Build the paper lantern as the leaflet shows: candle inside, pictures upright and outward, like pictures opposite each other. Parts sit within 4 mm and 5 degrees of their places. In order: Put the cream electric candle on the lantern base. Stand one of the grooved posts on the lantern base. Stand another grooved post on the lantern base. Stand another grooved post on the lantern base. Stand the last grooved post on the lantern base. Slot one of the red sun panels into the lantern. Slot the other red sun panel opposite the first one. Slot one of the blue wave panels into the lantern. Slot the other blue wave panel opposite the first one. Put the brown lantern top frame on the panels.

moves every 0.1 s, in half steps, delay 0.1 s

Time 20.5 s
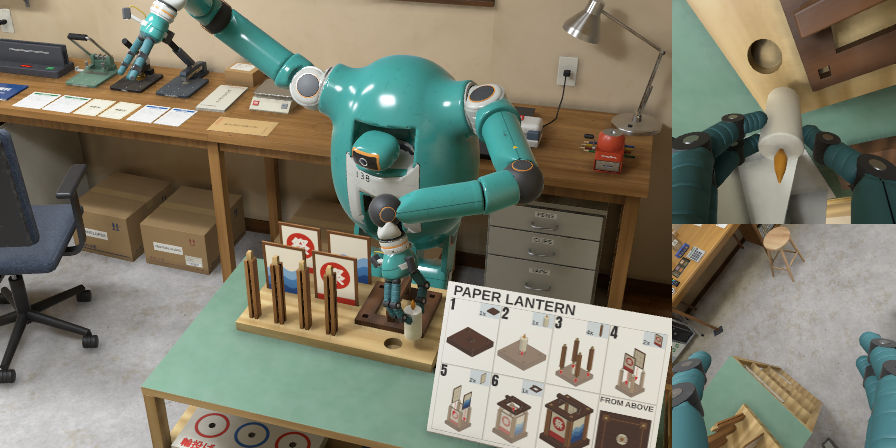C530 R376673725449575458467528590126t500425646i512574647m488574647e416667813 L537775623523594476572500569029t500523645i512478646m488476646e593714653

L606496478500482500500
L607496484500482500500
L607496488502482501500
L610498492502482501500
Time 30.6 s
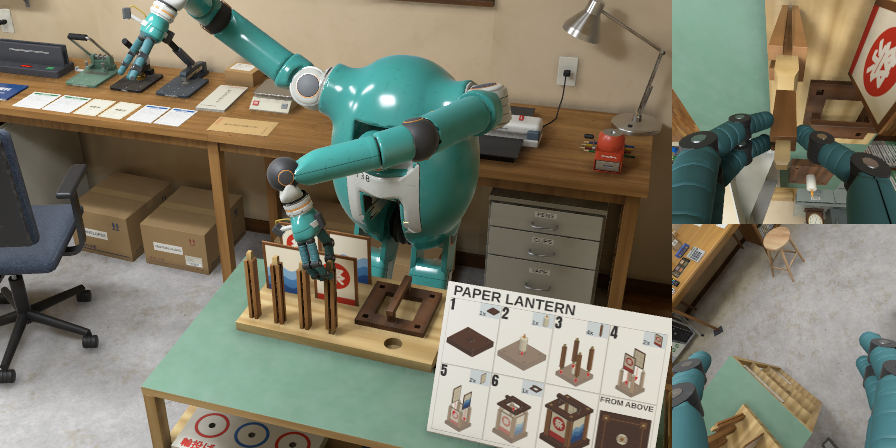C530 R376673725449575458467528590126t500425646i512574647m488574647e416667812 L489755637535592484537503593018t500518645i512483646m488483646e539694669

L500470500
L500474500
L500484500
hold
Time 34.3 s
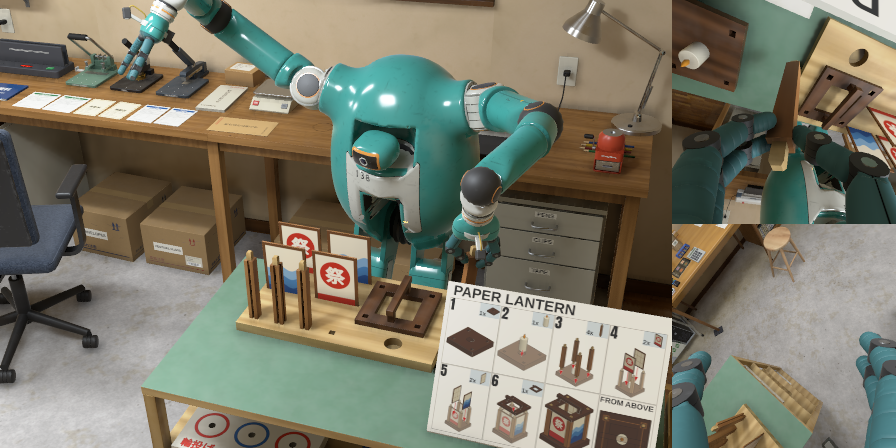C530 R376672725449575458467528590126t500425646i512574647m488574647e416667813 L565737616502592539400501501013t500515644i512485646m488483646e602683657

L561494485500464500500
L563494485500464500500
L561494484500464500500
L561496484500464500500
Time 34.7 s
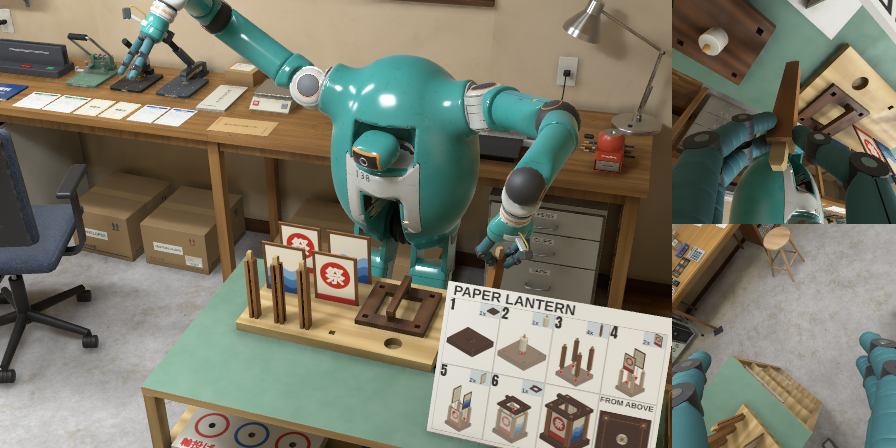C530 R376673725449575458467528590126t500425646i512574647m488574647e416667813 L578736613491592538404501474013t500515644i512485646m488483646e612683660

L564498483500464500500
L564500483500462500500
L564502483500464500500
L567502482500464500500
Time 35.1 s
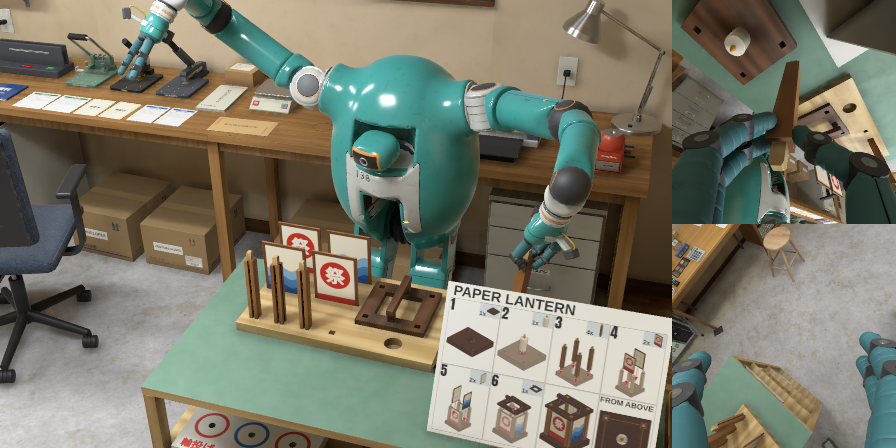C530 R376673725449575458467528590126t500425646i512574647m488574647e416667813 L592735609480592534415501448013t500515644i512485646m488483646e619684662

L566504484500464500500
L566510484498464499500
L567514482499464497500
L564520483500464500500
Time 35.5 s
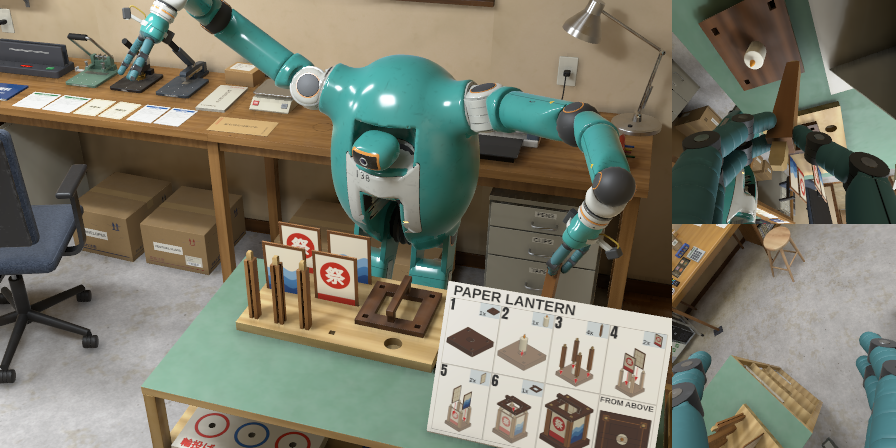C530 R376673725449575458467528590126t500425646i512574647m488574647e416667813 L606737605471592527432501426013t500515644i512485646m488483646e624686664

L556526485500468500500
L545532488500472500500
L532538492500476500500
L518540496500482500500
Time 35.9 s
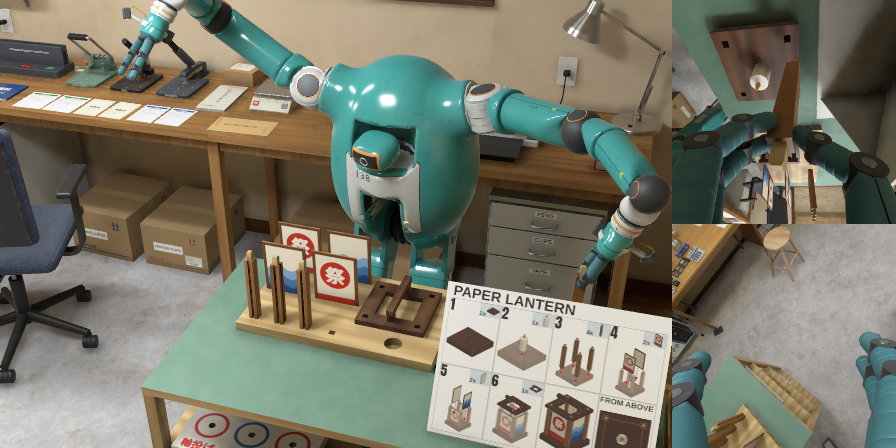C530 R376673725449575458467528590126t500425646i512574647m488574647e416667813 L619742602466592520452501412013t500515644i512485646m488483646e626691664

L507536499498490499500t500479490m500524488
L500520500
L500506500
hold
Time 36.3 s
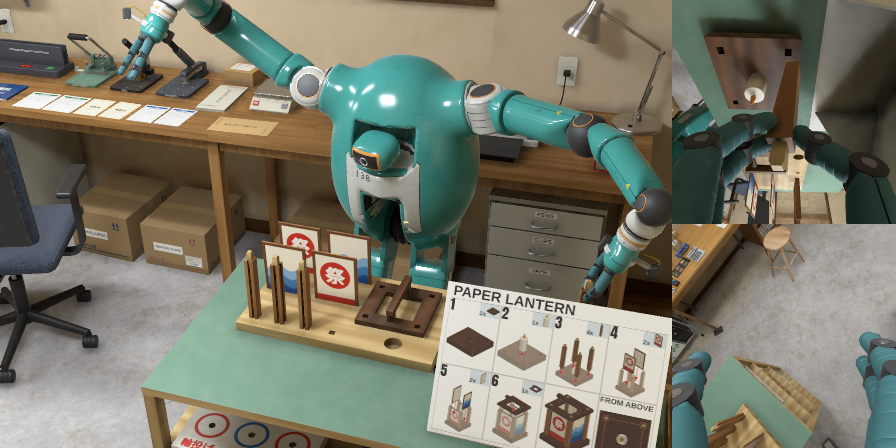C530 R376673725449575458467528590126t500425646i512574647m488574647e416667813 L621749601464592516460501408013t500515644i512485646m488483646e629693665

hold
L502500496504506497500
L501500494506514494500
L498502492507518492500
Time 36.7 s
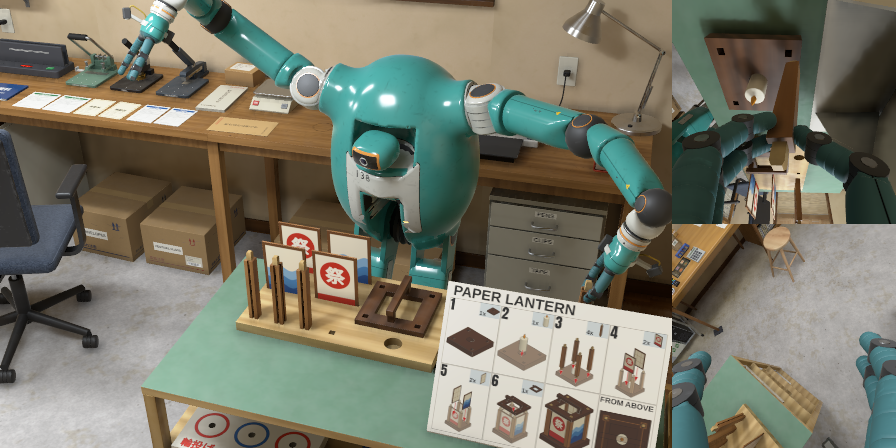C530 R376672725449575458467528590126t500425646i512574647m488574647e416667813 L621749601465592517459502409013t500515644i512485646m488484646e627694664

L498500495504514493500e416538461
L493500501502508496500
Le485506494
L501500503
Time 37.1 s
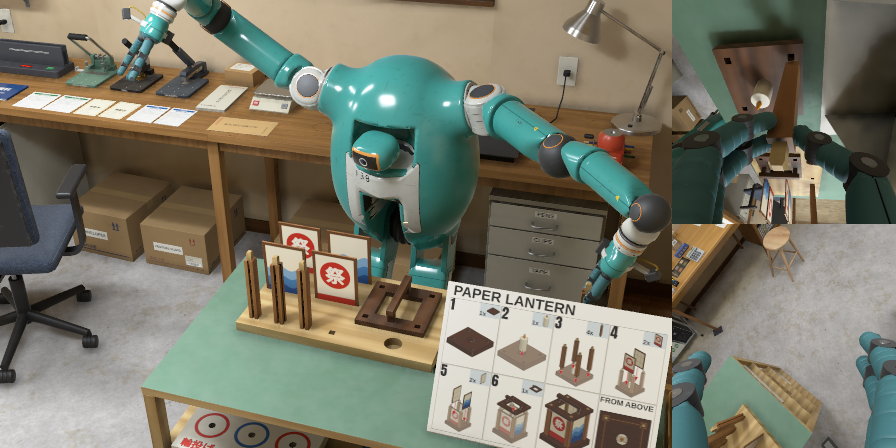C530 R376673725449575458467527590126t500425646i512574647m488574647e416667812 L621750600471593524451507413013t500515644i512485646m488484646e613700657

hold
hold
hold
hold
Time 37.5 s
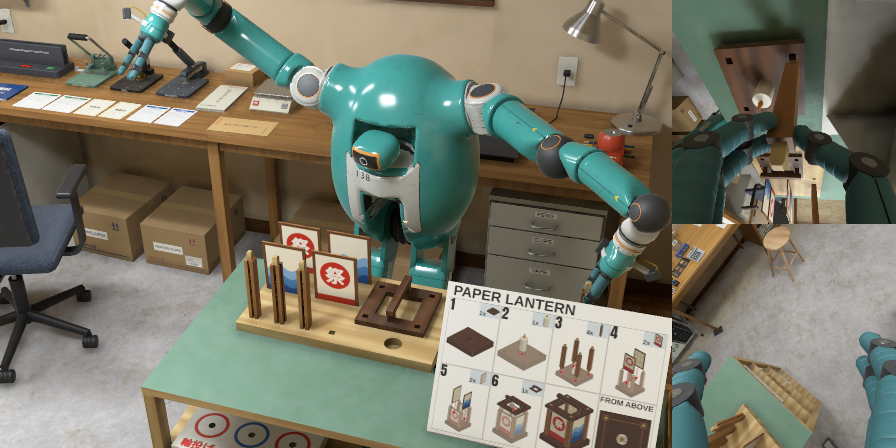C530 R376673725449575458467527590126t500425646i512574647m488574647e416667813 L621750600471593524450507414013t500515644i512485646m488484646e612701657

L502498501e487510495 B500501499
L504500505e478518490 B500501497
L504500505e485514494 B500502496
L505498503e498504499 B500502497
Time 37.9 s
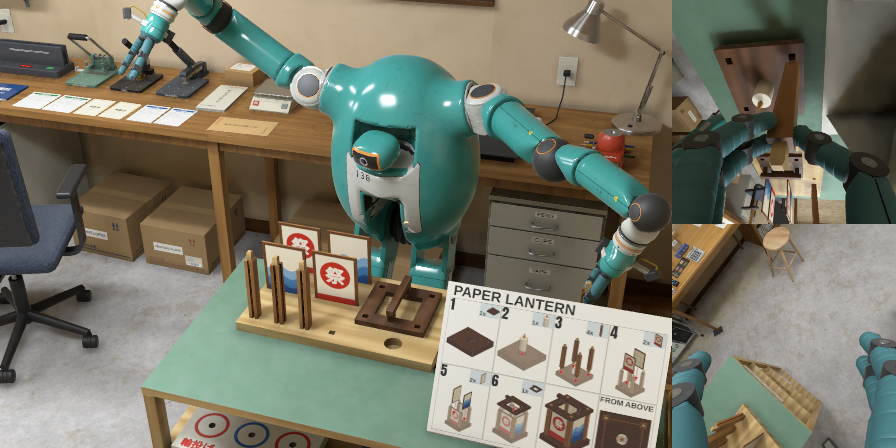C530 R376673726449575458467527590126t500425646i512574647m488574647e416667813 L621750600471593524450507414013t500515644i512485646m488484646e609703655

L505500503503498499500e504500500 B500501498
L504502502e503500499
L500500500500500500500
hold
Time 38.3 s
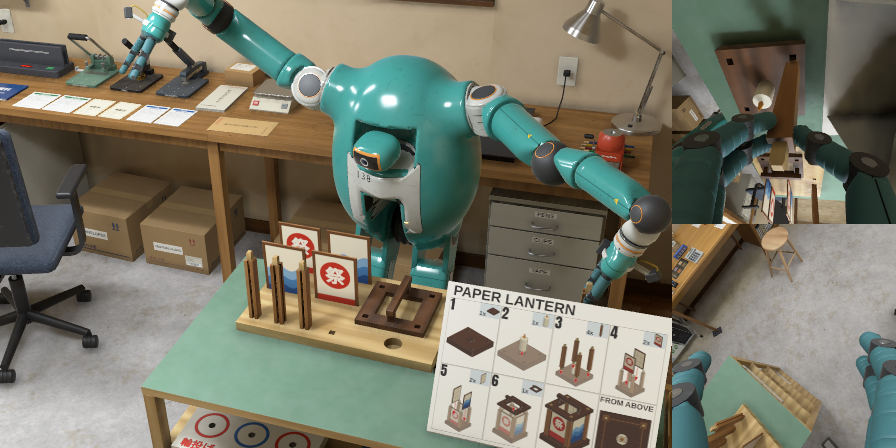C530 R377673726449575459468527591126t500425646i512574647m488574647e417668813 L621750600471593525450508414013t500515644i512485646m488484646e609704654

hold
hold
L502500496e531478510
L501498498500498500500e561458522
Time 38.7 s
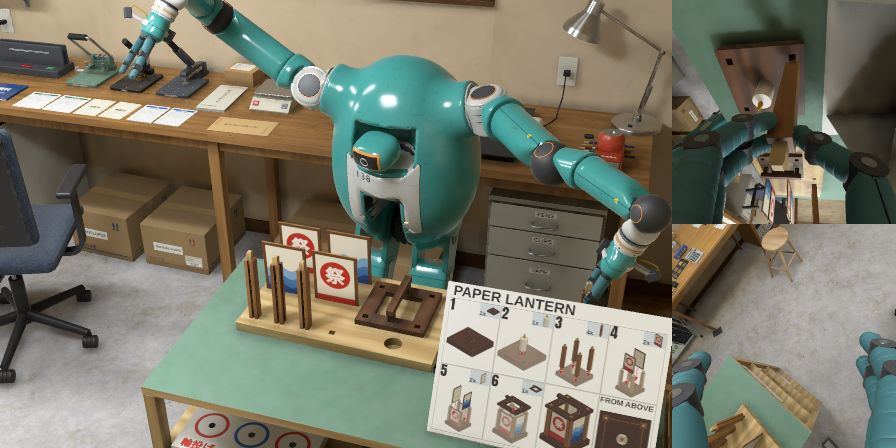C530 R376673726449575459468528590126t500425646i512574647m488574647e417668813 L621750600471593524450507414013t500515644i512485646m488484646e609704654

L504496505500490500500e574454531
L506496510500480500500e575458539
L508496514500474500500e567466539
L509492516500470500500e563468544
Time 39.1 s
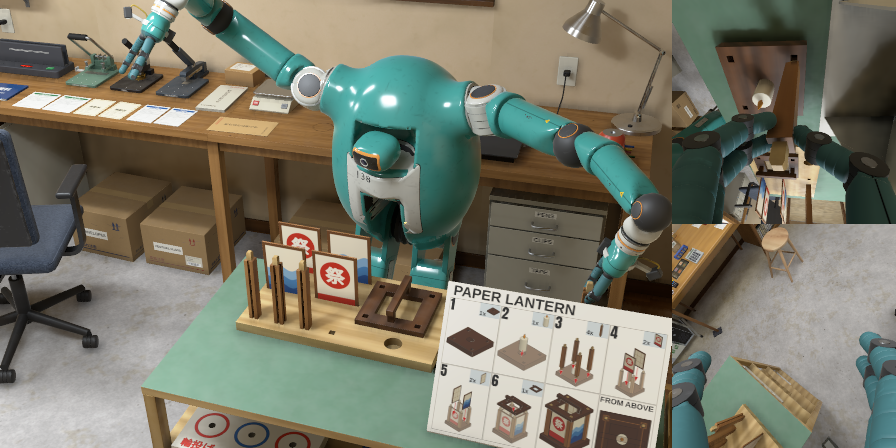C530 R376673726449575459468527591126t500425646i512574647m488574647e416668813 L622750601470593523456508410013t500515644i512485646m488484646e623695660

L512494520500468500500e560470549
L514498524500466500500
L513494526500464500500
L512494527500464500500
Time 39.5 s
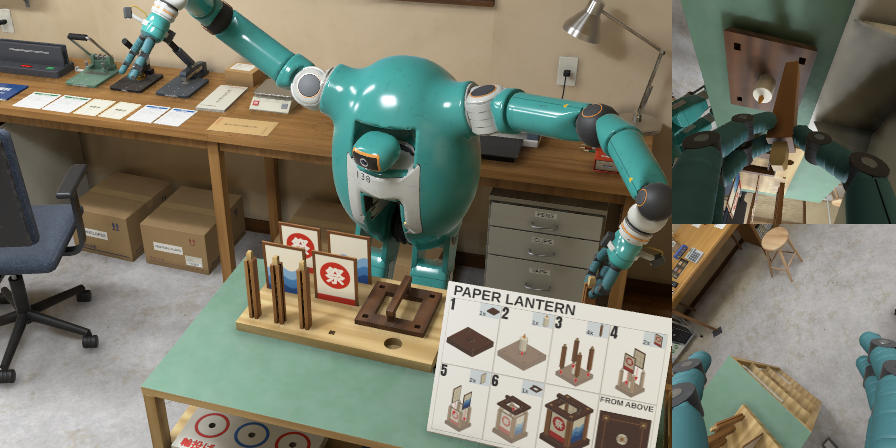C530 R376673726449575459468528590126t500425646i512574647m488574647e416668813 L624748605466593515479508403013t500515644i512485646m488484646e637688670

L513496530500464500500
L515496531500464500500
L514498533502464501500t500479491i500521490m500524488
L512498532502464501500
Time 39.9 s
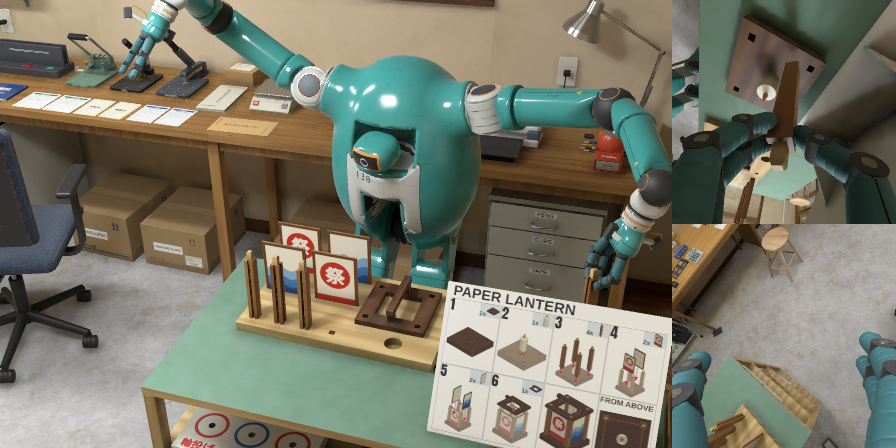C530 R376673726449575459468528590126t500425646i512574647m488574647e417668813 L627747611464593505506508400014t500515644i512485646m488484646e647685682

L512498532500464500500
L511498534500464500500
L511500534503464499500
L509502533503464499500
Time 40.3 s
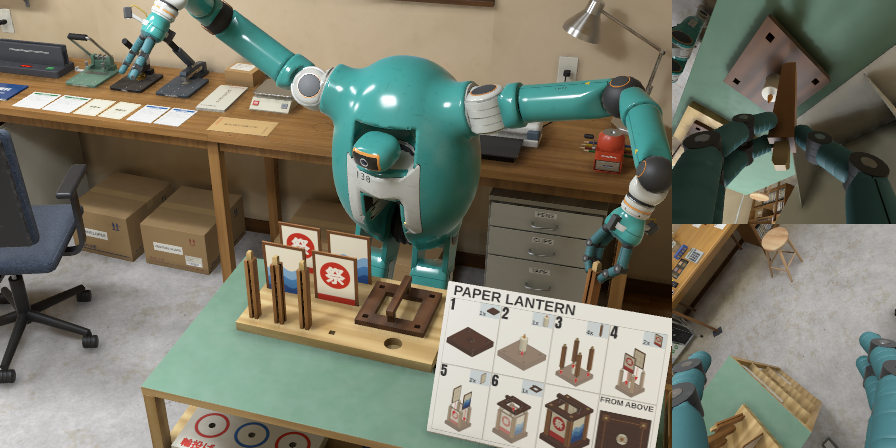C530 R376673726449575459468528590126t500425646i512574647m488574647e417668813 L630747618464593495533508406014t500516645i512486646m488484646e656683695

L509504530500466500500
L509504530500464500500
L507504529502464501500
L506504526502466501500
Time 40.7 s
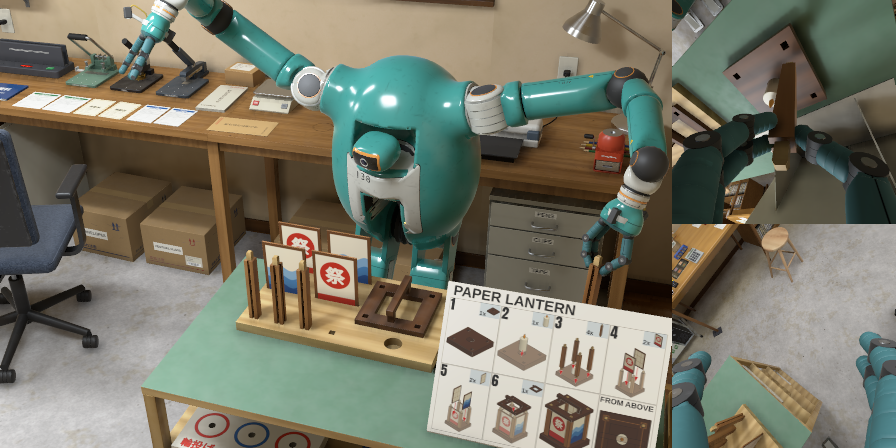C530 R376673726449575459468528590126t500425646i512574647m488574647e417668813 L632748624467593486558508419014t500516645i512486646m488484646e660683706

L505504521501468498500e512504536
L504504518501470498500
L501502514500472500500
L500504512500476500500
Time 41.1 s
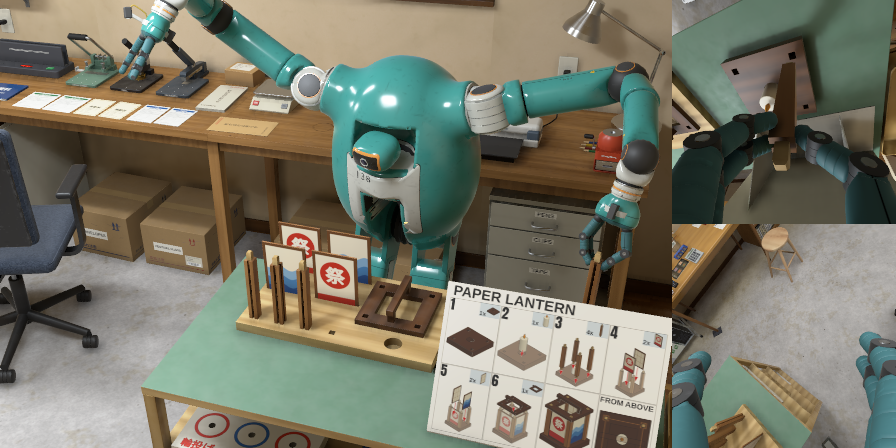C530 R376673726449575459468528590126t500425646i512574647m488574647e417668813 L633749629471593479576509435014t500516645i512486646m488485646e663683714

L501502507
hold
hold
hold
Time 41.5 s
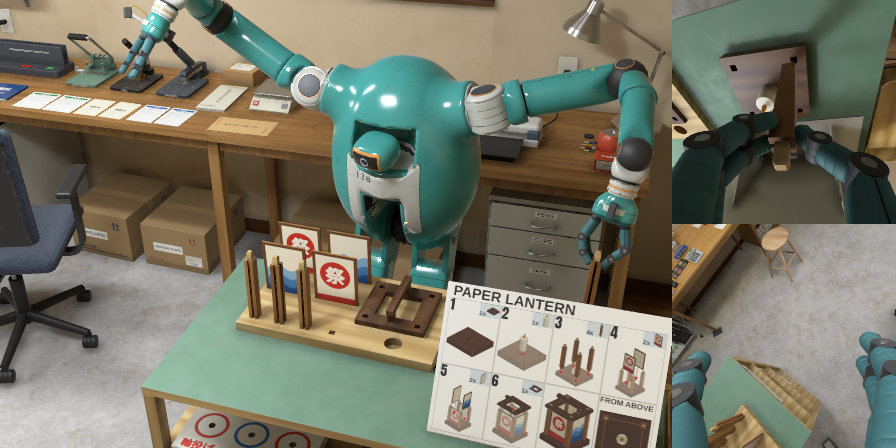C530 R376673726449575459468528591126t500425646i512574647m488574647e417668813 L633749631474593476582508444014t500516645i512486646m488485646e664682717

L499502502498498495500
L499504506496498491500
L499506506
L499506502
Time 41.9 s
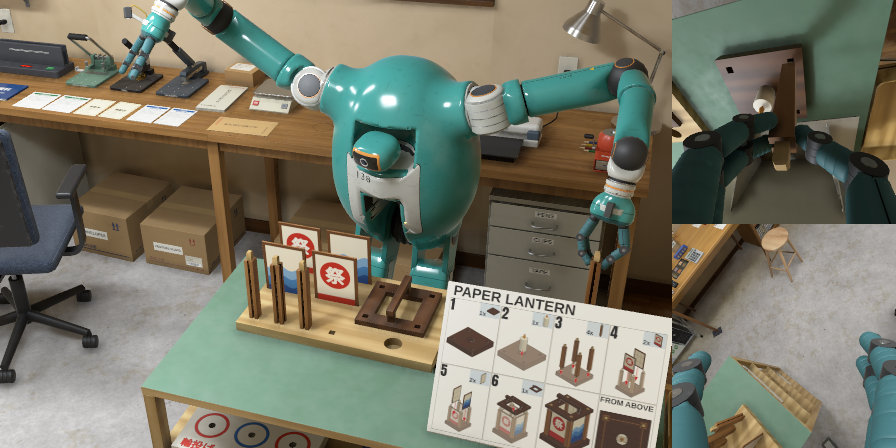C530 R376673726449575459468528591126t500425646i512574647m488574647e417668813 L633750631478594474583504445014t500516645i512486646m488485646e664682718

L500506500
L500506500
L500504500
hold
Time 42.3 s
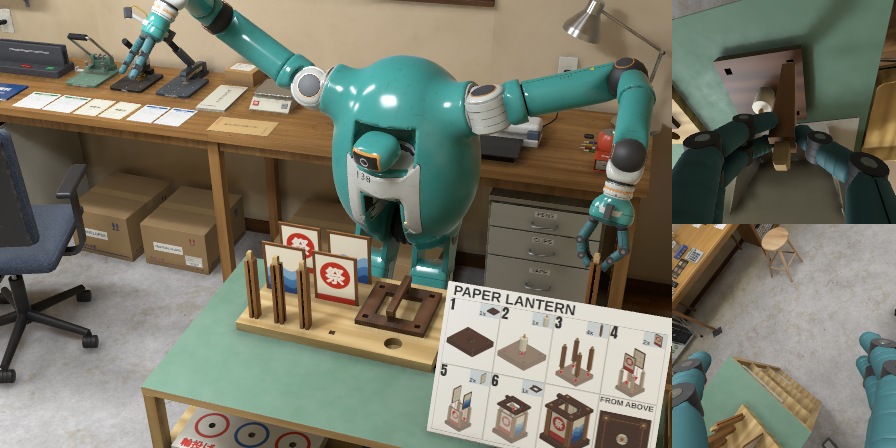C530 R376673726449575459468528591126t500425646i512574647m488574647e417668813 L633751631478594474583504444014t500516645i512486646m488485646e664682718

hold
L502502501
L503504499
L503506499
L500510500
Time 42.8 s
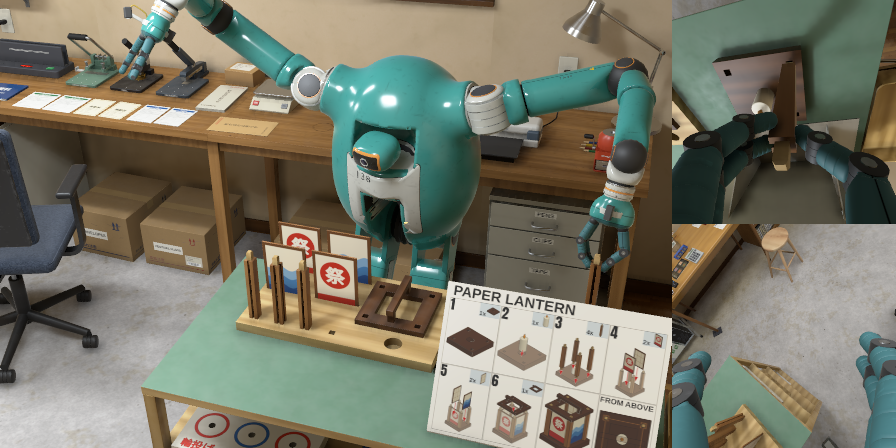C530 R376673726449575459468528590126t500425646i512574647m488574647e417668813 L633752631478594474583504444014t500516645i512486646m488485646e664682718

L500512500
L500512500
L500508500
Lt500477489i500520490m500522489
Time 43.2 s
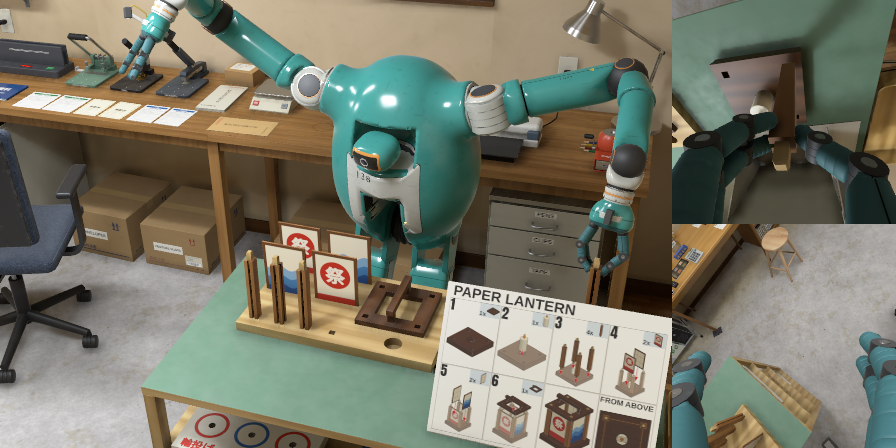C530 R376673726449575459468528591126t500425646i512574647m488574647e417668813 L633754631478594474583504444014t500516645i512486646m488485645e663682717

hold
hold
L500508500
L500516500
L500518500
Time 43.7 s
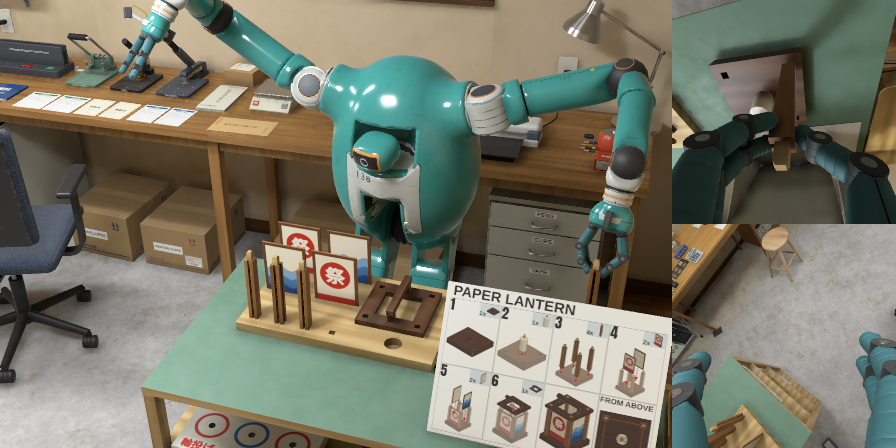C530 R376673726449575459468528590126t500425646i512574647m488574647e417668813 L633756631478594474583504444014t500516645i512486646m488485646e663682717

L500514500t500482493i500515493m500517493
Lt500494498i500505498m500506498
L501506503501500498500t500501500i500499500m500499500
Lt500502500i500498500m500498500
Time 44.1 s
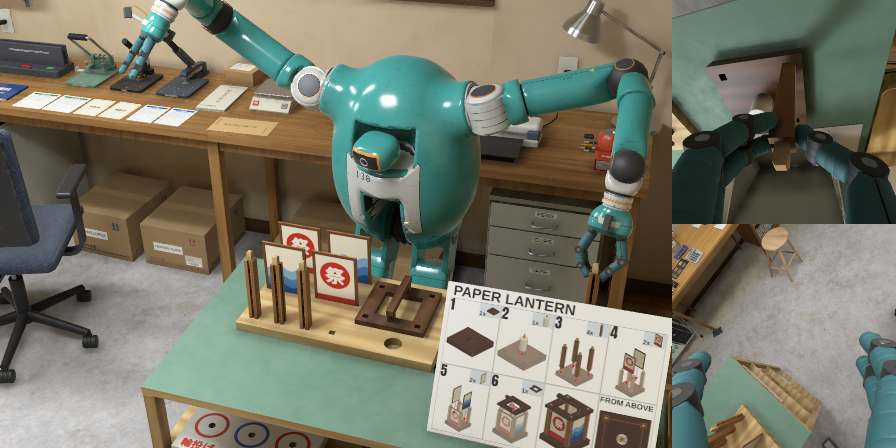C530 R376673727449575459468528590126t500425646i512574647m488574647e417668813 L633757631478594474583504444015t500517645i512486646m488484646e663682716

L500504500t500503500i500496500m500497500
Lt500504500i500495501m500497500
Lt500506500i500493500m500494500
Li500494500m500496500
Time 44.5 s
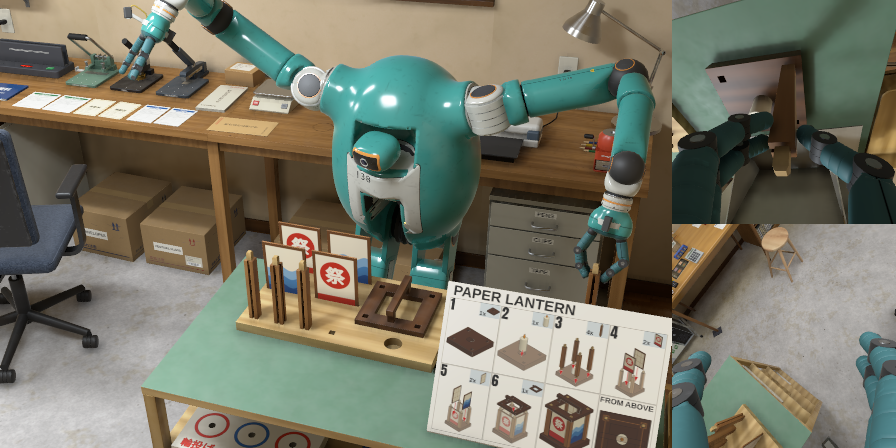C530 R376673726449575459468528591126t500425646i512574647m488574647e417668813 L633758631478594474583504444023t500521645i512482646m488480646e663682716

Li500495500
hold
L500496500
L500478500m500499501
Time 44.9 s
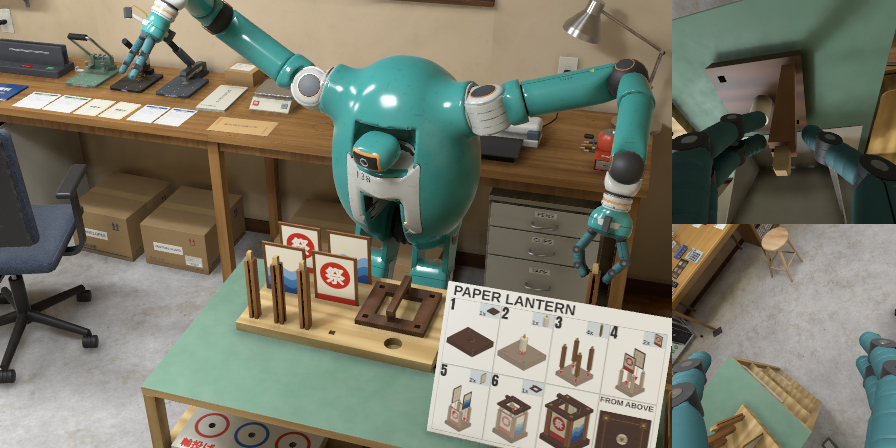C530 R376673726449575459468528590126t500425646i512574647m488574647e417668813 L633758631478594474583504444031t500524645i512476646m488477646e663682716

L500456500t500502501i500499501m500498501
L497436501500502500500e503504511
L488430500501506498500t500501500m500499500e503504506
L459444500500512496500e499500490
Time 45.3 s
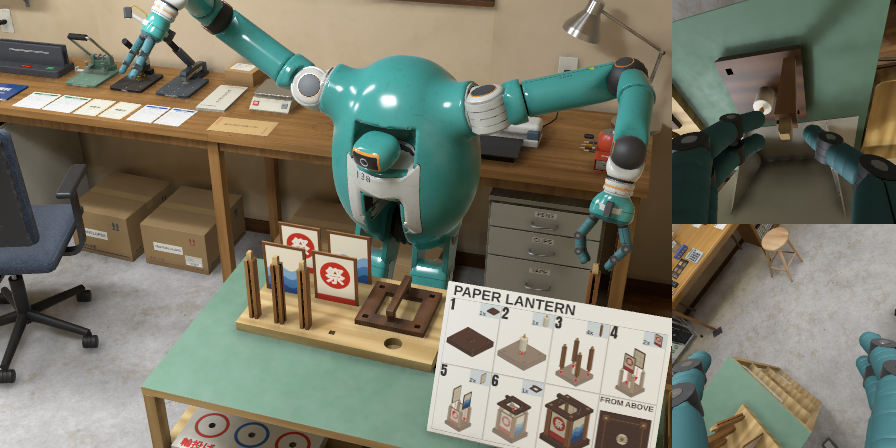C530 R376673726449575459468528591126t500425646i512574647m488574647e417668813 L633747631478594474582504443034t500526646i512475647m488475647e664682718

L427464503502518492500e492496473
L406476505501522487500e488496459
L396482507497524485500e485496448
L391486507494524483500e480496441
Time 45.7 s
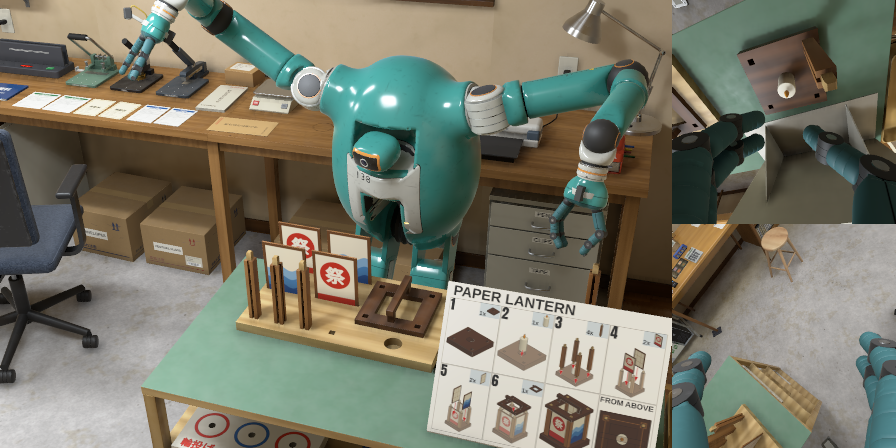C530 R376673726449575459468527591126t500425646i512574647m488574647e416668813 L616740632482596477574497432034t500526645i512475647m488475647e662682713

L393492508493522480500
L392498509493522480500
L391492507490524481500
L390496508491524484500
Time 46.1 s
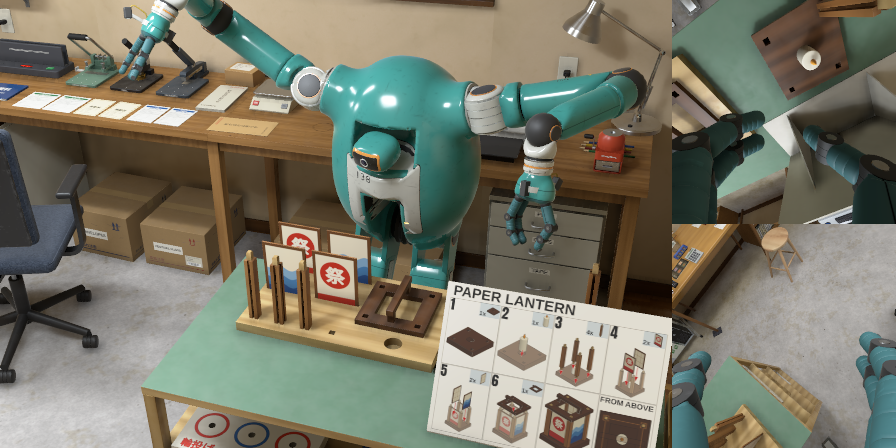C530 R376673726449575459468528591126t500425646i512574647m488574647e416668813 L593738634492596474560483421034t500526645i512475647m488475647e657681698

L392500509491524488500
L395502508493526496500e443494430
L395500508497526501500e441494438
L394500506499526502500e435496439
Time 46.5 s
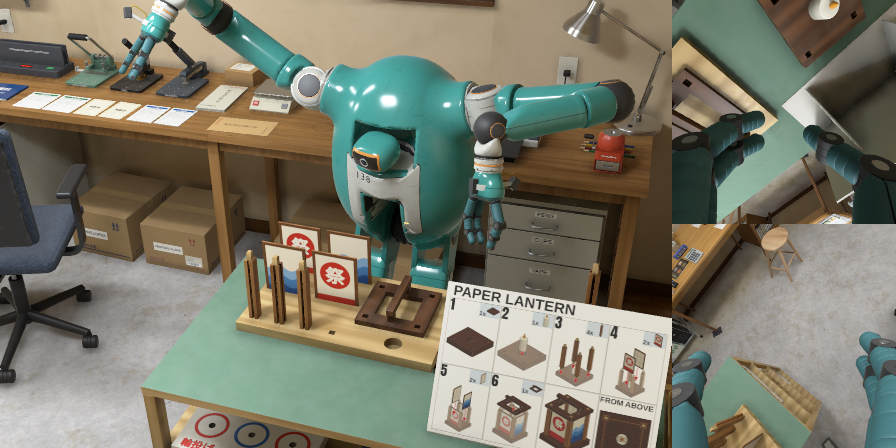C530 R376672726448575459468527591126t500425646i512574647m488574647e417668813 L569737635494595469542474413034t500526645i512475647m488475647e645680681

L396504507499526502500e427498442
L393502508496526503500
L395504508499526502500
L393504508501528503500
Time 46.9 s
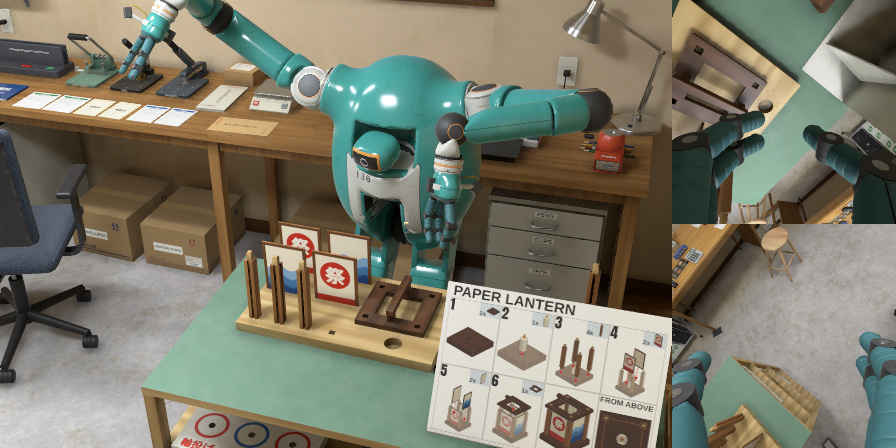C530 R376673726448575459468527591126t500425646i512574647m488574647e417668813 L546738637487595470525474407034t500526645i512475647m488475647e629680668

L394504506503528504500
L399506506509526505500
L400506507516528509500e428512474
L401504505521528512500e430516478
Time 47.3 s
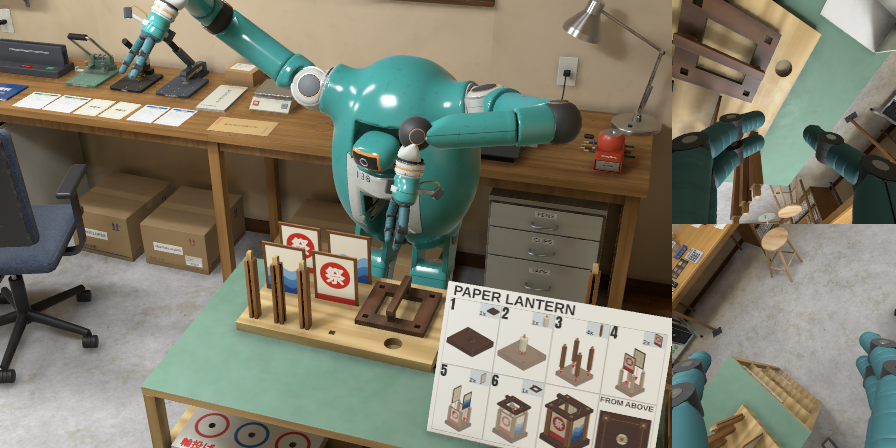C530 R376673726448575459468527591126t500425646i512574647m488574647e417668813 L523739639479595478506479402034t500526645i512475647m488475647e611682659

L402504503521528512500e426522480
L400506504521528512500
L400504504519528511500
L400506507518528510500
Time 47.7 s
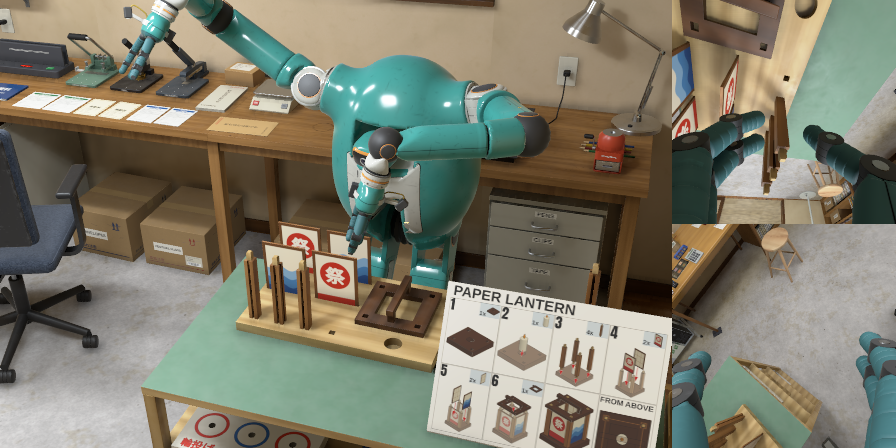C530 R376673726448575459468527591126t500425646i512574647m488574647e417668813 L500740640469595500485495401034t500526645i512475647m488475647e594686654

L403508506513526509500
L413506505509522509500
L425508504505518507500
L452516504501512503500
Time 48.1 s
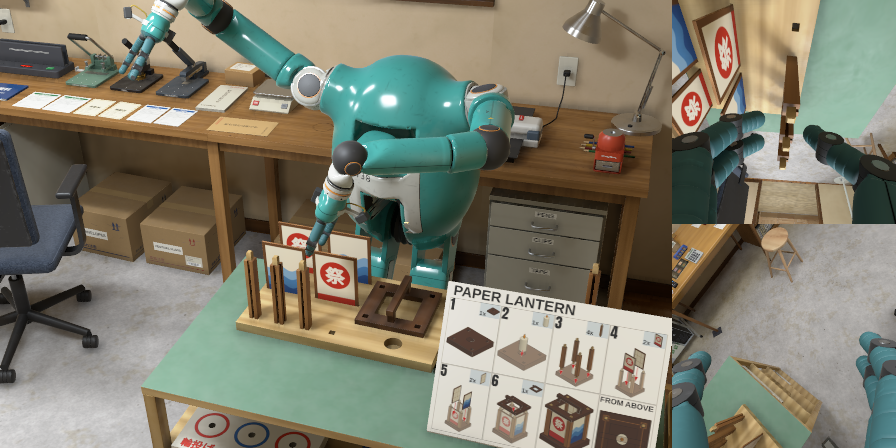C530 R376673726448575459468527591126t500425646i512574647m488574647e417668813 L480742641465593515467503406034t500526645i512475647m488475647e574693654

L477524504499506502500
L494518499
hold
L500500500
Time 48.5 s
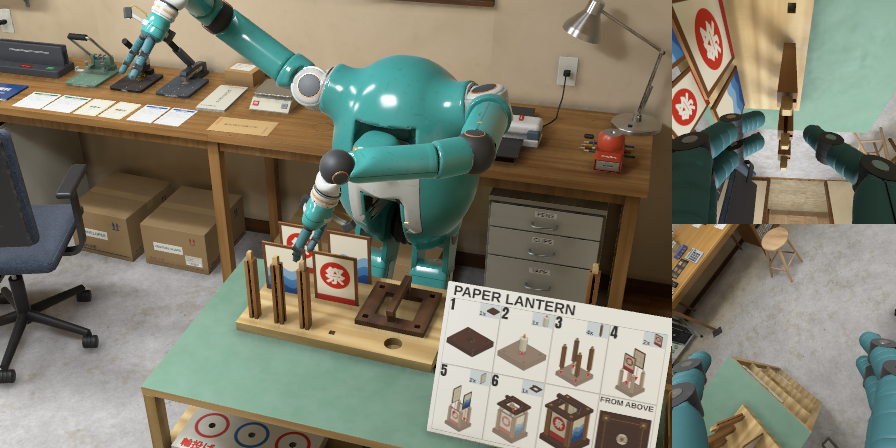C530 R376673726449575459468527591126t500425646i512574647m488574647e417668813 L475745642465592517463503407034t500526645i512475647m488475647e567696655

hold
L500504500
L501520498500498500500
L502540496
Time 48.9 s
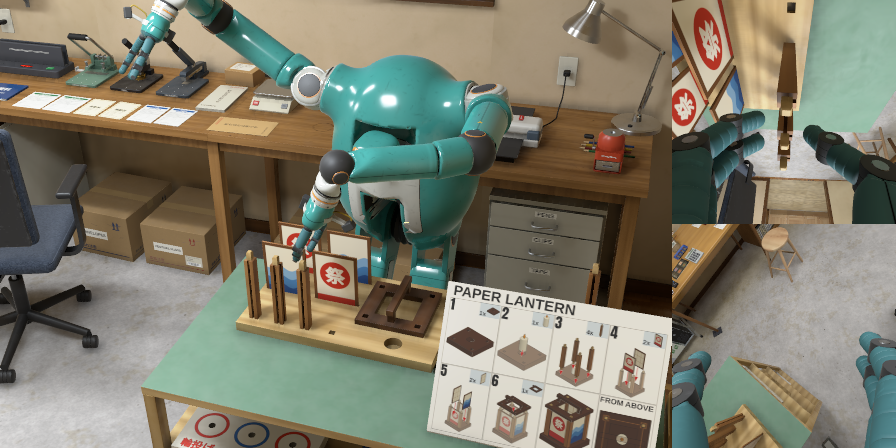C530 R376673726449575459468528590126t500425646i512574647m488574647e417668813 L475746642465592516463502407034t500526645i512475647m488475647e567696655

L501550498
L500548500t500496500i500504500m500505500
L500540500t500498499i500503499m500503499
L500530500t500494499i500506499m500505499
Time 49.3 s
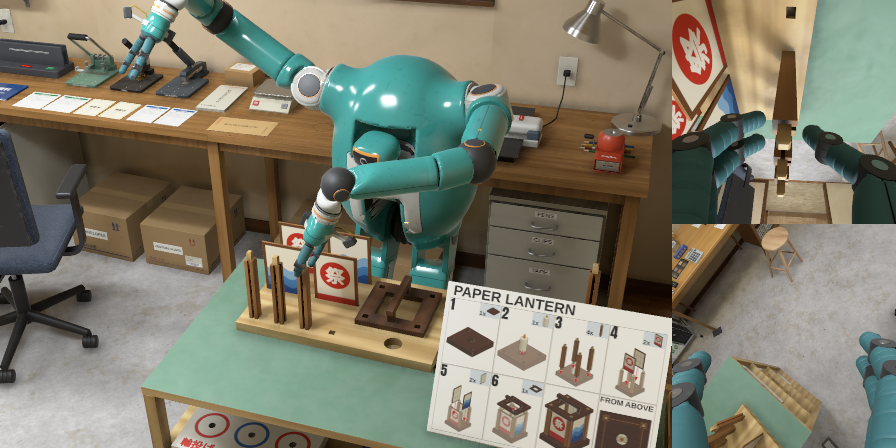C530 R376673726449575459468528591126t500425646i512574647m488574647e417668813 L476756642465592516464503407030t500524645i512477647m488477647e568701654

L500516500t500499500i500501500m500501500
Lt500497500i500503500m500502500
Lt500500501i500500501m500500501
Lt500498500i500502500m500502500
Lt500498501i500503500m500503500
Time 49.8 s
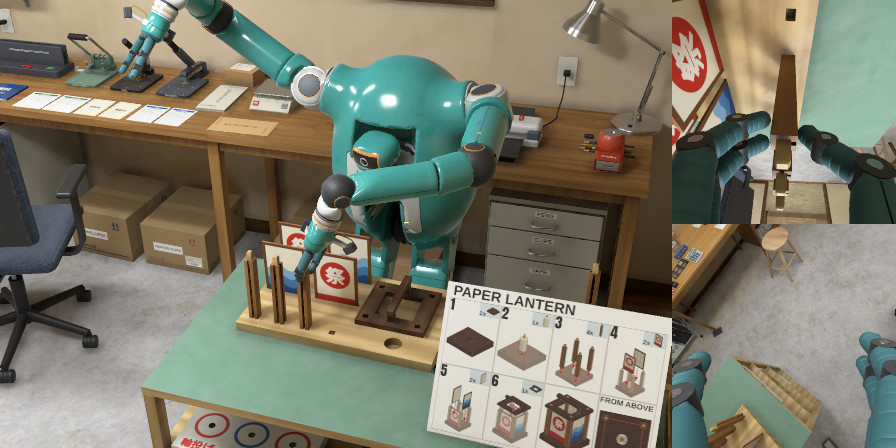C530 R376673726449575459468528590126t500425646i512574647m488574647e417668813 L476759642465592516464502407024t500521645i512480647m488480647e568703654

Lt500496501i500505500m500505500
Lt500499500i500501500m500501500
Lt500496498i500503499m500503499
Lt500494497i500505498m500504498
L500496500
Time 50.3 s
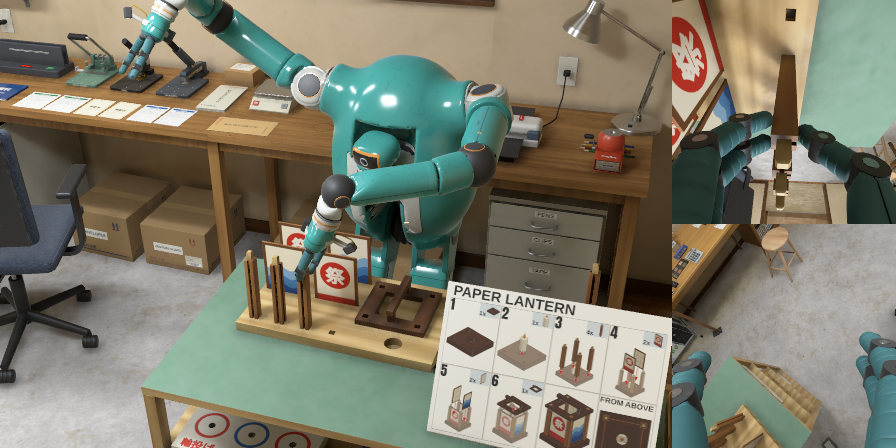C530 R376673726449575459468528590126t500425646i512574647m488574647e417668813 L476759642465592516464502407020t500519646i512482647m488482647e568703654

L500490500t500494498i500506498m500505499
L500482500
L500476500
L500472500
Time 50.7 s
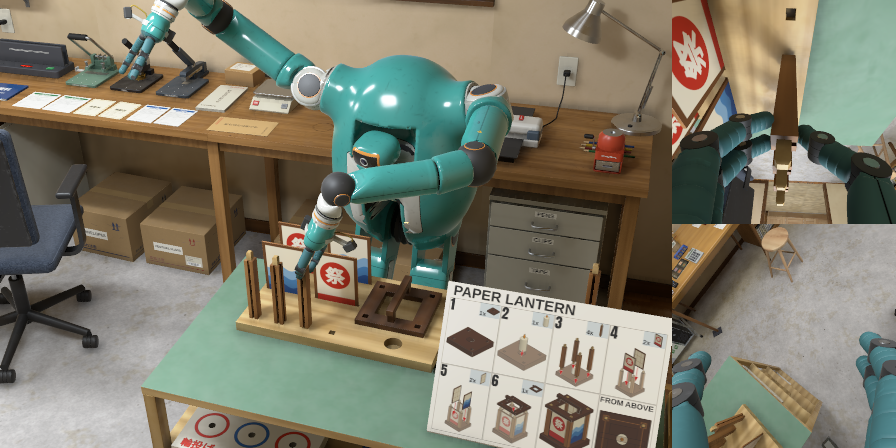C530 R376673726449575459468528591126t500425646i512574647m488574647e417668813 L476757642465592516464502407018t500518645i512483646m488483646e568702654

L501470498
L501470498
L500470500
L499478502
